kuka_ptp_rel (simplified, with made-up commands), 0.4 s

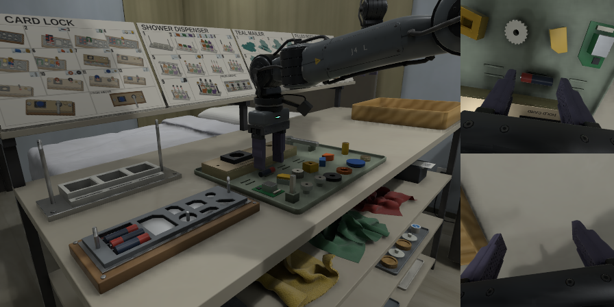R joints 76 60 -99 102 -71 -11 131, 428 -345 222, 0 0 -100, 0 100 0, 94. L joints -5 0 0 90 0 -85 0, 396 246 42, 0 0 -100, 0 100 0, 59. Torso joints 615. Base. Camera -42 778 271, 70 -65 -29, -69 -73 -3

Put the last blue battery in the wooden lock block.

L: PTP_REL {A1 0.18, A2 0.14, A3 -0.13, A4 -2.31, A5 -0.38, A6 2.63, A7 -0.48}
